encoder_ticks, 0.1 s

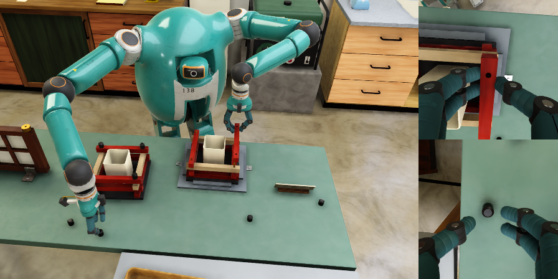R joints 67 75 -74 65 98 -72 -156, 493 -516 54, 0 1 -100, -93 36 0, 30, tips 0 -24 145, 12 23 146, -12 23 147. L joints 100 47 -87 115 -85 76 147, 365 58 149, 0 0 -100, 51 86 0, 13, tips 0 15 145, 12 -15 147, -12 -15 146. Torso joints 485. Base. Camera 1203 -495 945, -67 35 -65, 45 89 1
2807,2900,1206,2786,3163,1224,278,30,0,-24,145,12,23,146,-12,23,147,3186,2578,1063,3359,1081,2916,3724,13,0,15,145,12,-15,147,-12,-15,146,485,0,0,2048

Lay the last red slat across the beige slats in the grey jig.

2807,2901,1206,2786,3163,1224,278,30,0,-24,145,12,23,146,-12,23,147,3175,2570,1054,3362,1062,2904,3737,0,0,-3,137,12,0,141,-12,-3,141,485,0,0,2048
